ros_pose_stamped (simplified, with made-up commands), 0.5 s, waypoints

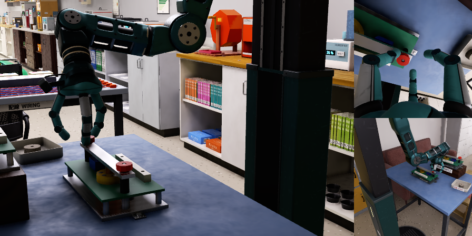R 436 9 935, 0 0 -100, -4 -100 0, 58, tips 0 -40 153, 31 18 152, -31 18 152. Base. Camera 681 1061 1202, -40 -89 -21, -91 41 -1
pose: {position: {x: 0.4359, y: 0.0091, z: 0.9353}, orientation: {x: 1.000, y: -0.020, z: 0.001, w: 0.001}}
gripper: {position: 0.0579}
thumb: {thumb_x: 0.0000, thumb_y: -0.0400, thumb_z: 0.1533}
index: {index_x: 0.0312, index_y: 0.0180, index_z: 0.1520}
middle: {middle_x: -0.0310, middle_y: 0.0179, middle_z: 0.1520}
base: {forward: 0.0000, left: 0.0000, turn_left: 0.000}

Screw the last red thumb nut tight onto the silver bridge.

pose: {position: {x: 0.4417, y: 0.0032, z: 0.9353}, orientation: {x: 1.000, y: -0.021, z: 0.002, w: 0.001}}
gripper: {position: 0.0415}
thumb: {thumb_x: 0.0000, thumb_y: -0.0299, thumb_z: 0.1513}
index: {index_x: 0.0314, index_y: 0.0178, index_z: 0.1519}
middle: {middle_x: -0.0310, middle_y: 0.0180, middle_z: 0.1519}
base: {forward: 0.0001, left: 0.0000, turn_left: 0.000}
